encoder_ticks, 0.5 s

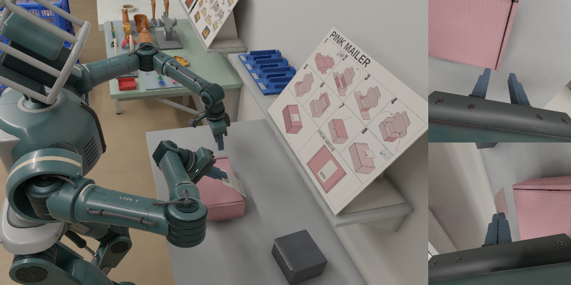R joints 93 32 -105 125 -151 87 13, 500 -90 179, 83 -3 -56, -56 2 -83, 0. L joints 95 27 -98 85 86 -79 -123, 549 106 143, 18 -1 -98, 4 100 -1, 34. Torso joints 379. Base. Camera 215 -849 981, 24 73 -64, 96 -26 6
3102,2414,856,3465,325,3035,2196,0,3125,2351,932,3010,3031,1154,643,34,379,0,0,2048

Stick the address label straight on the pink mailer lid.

3078,2264,865,3394,340,3107,2249,0,3126,2351,933,3010,3032,1154,643,34,379,0,0,2048
